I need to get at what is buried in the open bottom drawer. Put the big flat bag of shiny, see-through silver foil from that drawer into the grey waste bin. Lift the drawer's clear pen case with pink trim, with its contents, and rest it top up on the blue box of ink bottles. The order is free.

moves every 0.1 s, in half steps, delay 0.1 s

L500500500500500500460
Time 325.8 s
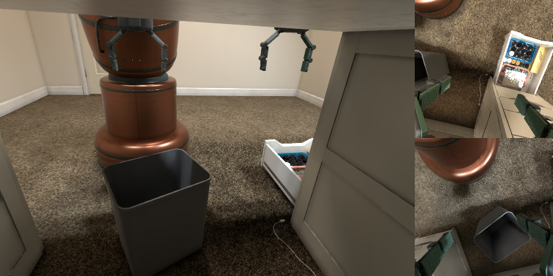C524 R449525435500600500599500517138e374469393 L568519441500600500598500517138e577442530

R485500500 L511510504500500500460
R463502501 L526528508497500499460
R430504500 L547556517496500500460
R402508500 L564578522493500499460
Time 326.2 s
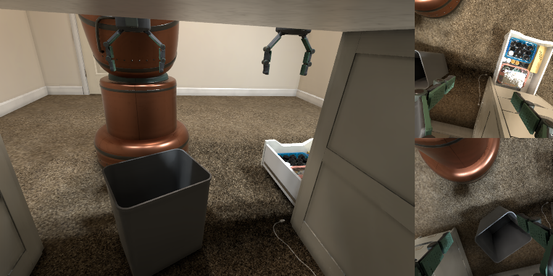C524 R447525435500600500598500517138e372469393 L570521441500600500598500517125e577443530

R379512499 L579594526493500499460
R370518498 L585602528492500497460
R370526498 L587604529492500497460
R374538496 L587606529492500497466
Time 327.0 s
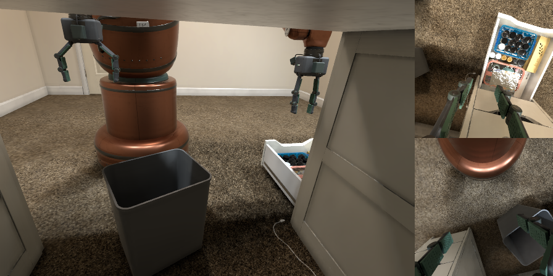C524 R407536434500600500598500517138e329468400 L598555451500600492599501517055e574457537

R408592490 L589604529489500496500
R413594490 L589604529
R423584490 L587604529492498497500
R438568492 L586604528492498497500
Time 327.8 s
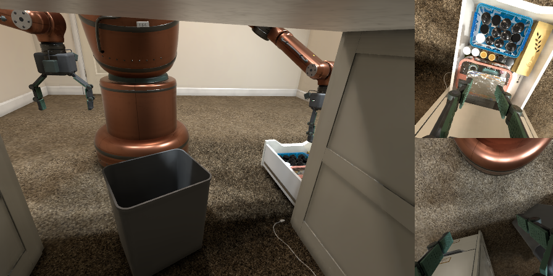C524 R385559431500600500598500517138e303467417 L624586459502599484598501518055e569480529

hold
hold
hold
L499500498
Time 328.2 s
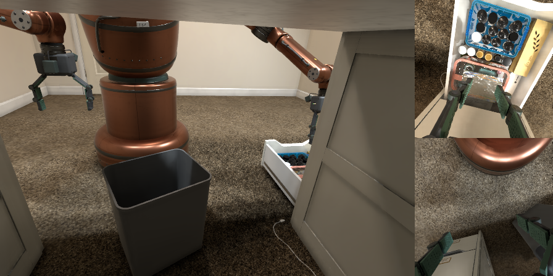C524 R385559431500600500599500517138e303467417 L626589460503599483598500517055e568482527

hold
R500500500 L500502500
R500512500e497524503 L501512502e498516501
R501532502502500499500e495552502 L500532504e496536500
R501552502e493578503 L500552504e495558498
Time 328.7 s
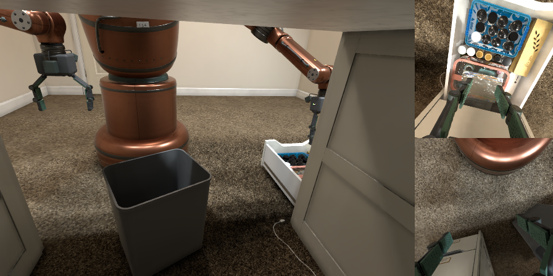C524 R385560431500600500598500517138e303468417 L627590460503599483598500517055e568483527

R501562502e494588501 L499562503e494568496
R500560500e493588499 L500560500500500500500e494566496
R500552500e494582496 L502550499e496560500
R499534498498500501500e494566496 L500532496e497546503
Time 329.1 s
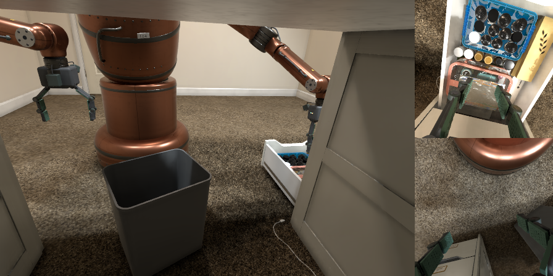C524 R385570431500600501598500517138e301481417 L626600461503599484598500517055e567493527

R499514498e496540500 Le498528505
L500500496497500499500
hold
R500502500
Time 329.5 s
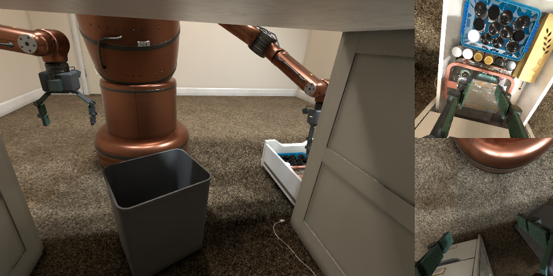C524 R385573431500600500598500517138e300490417 L626603460503599483598500517055e567499528

hold
hold
L503508477
L508520453
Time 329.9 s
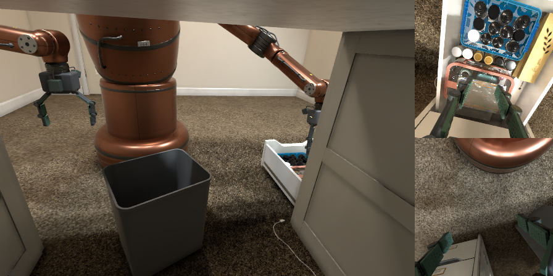C524 R385573431500600500598500517138e301490417 L627603460503598483598500517055e567499528

L512534423
L514546413
L511554430
L506558458
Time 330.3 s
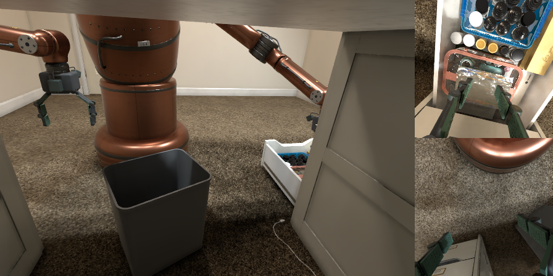C524 R385573431500600500598500517138e301490417 L628608450503598483598500517055e566504516

L502552486502500499500
L500540496
hold
L500510500
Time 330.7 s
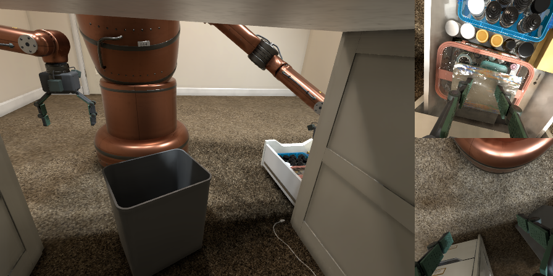C524 R385573431500600500598500517138e301490417 L629617445503599483598500517056e564510504

hold
hold
hold
hold
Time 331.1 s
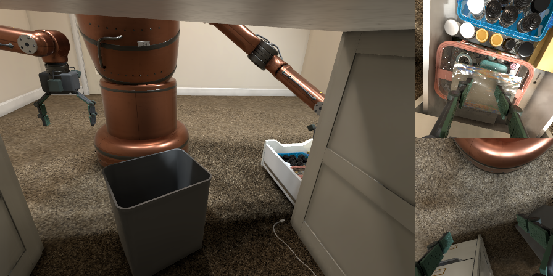C524 R385573431500600500598500517138e301490417 L629617445503599483598500517056e564510503

hold
hold
hold
hold
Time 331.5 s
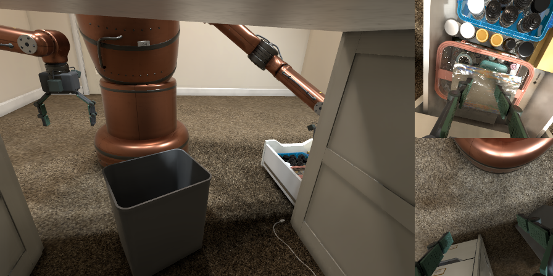C524 R385573431500600500599500517138e301490417 L629617445503599484598500517056e564510503

hold
hold
hold
L499508503500500500490
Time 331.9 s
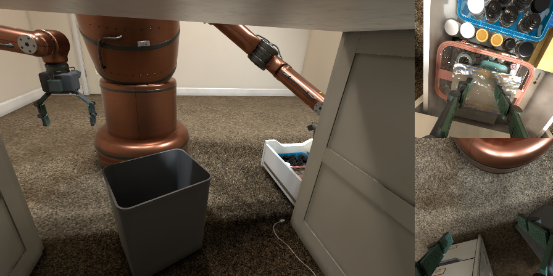C524 R385573431500600500598500517138e301490417 L629617445503599484598500517056e564510503

L499508503500500500490
L499508503500500500490
L498510501500500500490
L496510502500500500490
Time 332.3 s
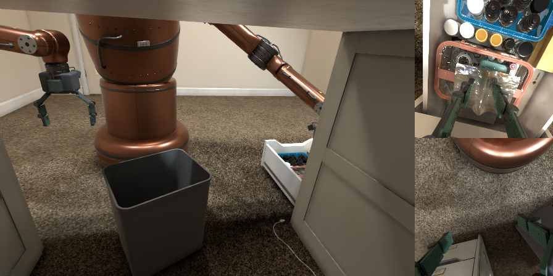C524 R385573431500600500598500517138e301490417 L629617445503599484598500517045e564510503

L496510502498500501490
L495510502498500501490
L496510502498500501490
L496508502500500500490
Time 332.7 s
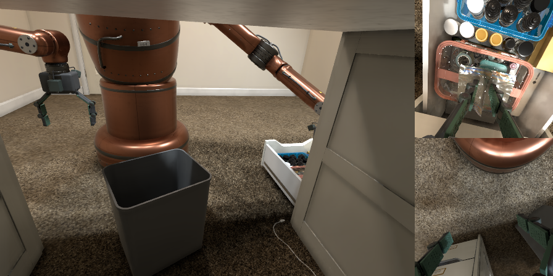C524 R385573431500600500598500517138e301490417 L629617445503598483598500517025e564510503

L496508502500500500490
L496508502500500500490
L497506503500500500493
L497506503500500500494
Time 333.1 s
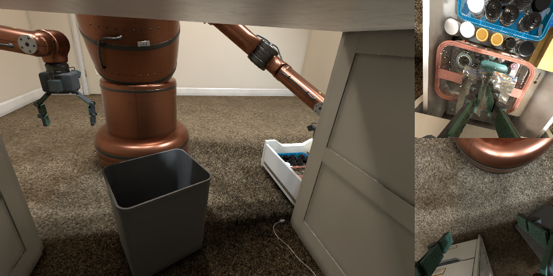C524 R385573431500600500598500517138e301490417 L629617444503598483598500517010e564510504

L497506503
hold
hold
hold
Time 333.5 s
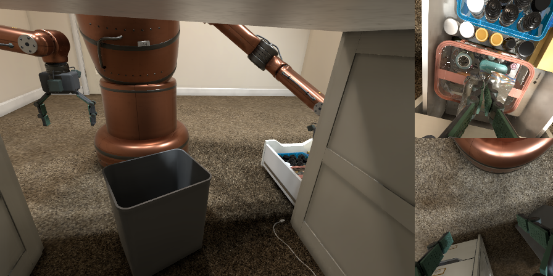C524 R385573431500600500598500517138e301490417 L629617445503598483598500517005e564511504

L497506503501500502490
hold
hold
L497506503500500500500
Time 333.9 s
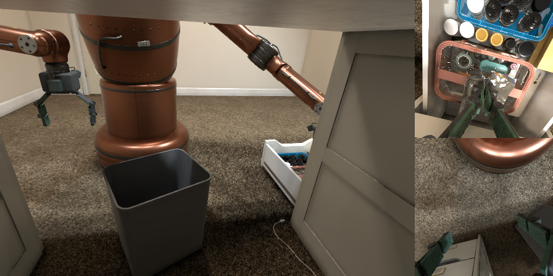C524 R385573431500600500598500517138e301490417 L629617445503599483599500517004e564510503

hold
L497502503
L497480503
L495452504
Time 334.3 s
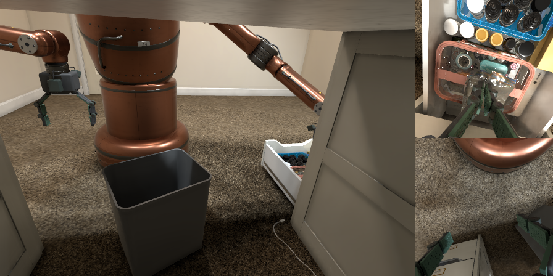C524 R385573431500600500598500517138e301490417 L629617445503598483599500517003e564510504

L492418508
L484394514
L468384527
L458384534
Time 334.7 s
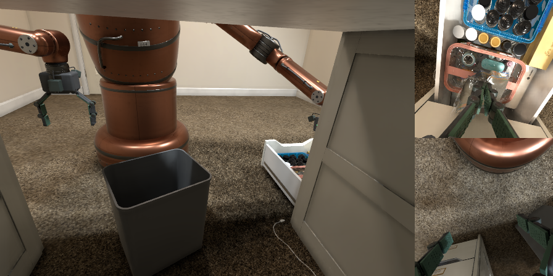C524 R385573431500600500598500517138e301490417 L628607446504599483598499517003e567505513

L456398535
L463422529
L476454519
L489476509
